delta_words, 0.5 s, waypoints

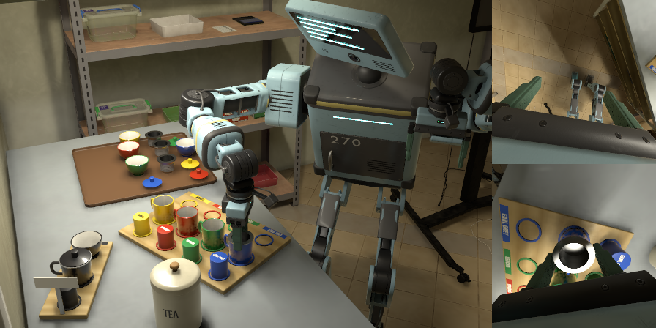R -16 810 1137, 0 100 0, -21 0 -98, 67. L 457 597 1163, 0 100 0, -94 0 33, 110. Base. Camera 1654, 0 46 89, 100 0 0

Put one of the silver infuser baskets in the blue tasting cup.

R down 2 open 11 L right 0 B500500500
